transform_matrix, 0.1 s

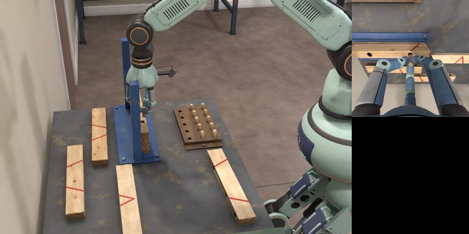R 561 -25 158, 0 0 -100, 35 94 0, 6, tips 0 -11 146, 10 6 146, -9 5 146. Base. Camera 488 1095 876, -2 -83 -56, -100 2 1
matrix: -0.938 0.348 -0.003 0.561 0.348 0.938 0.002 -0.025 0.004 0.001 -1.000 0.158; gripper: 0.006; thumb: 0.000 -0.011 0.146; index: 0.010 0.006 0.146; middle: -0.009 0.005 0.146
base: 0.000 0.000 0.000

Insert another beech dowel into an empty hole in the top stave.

matrix: -0.937 0.348 0.001 0.562 0.348 0.937 0.004 -0.025 0.000 0.004 -1.000 0.154; gripper: 0.000; thumb: 0.000 0.000 0.140; index: -0.005 -0.003 0.137; middle: 0.005 -0.003 0.137
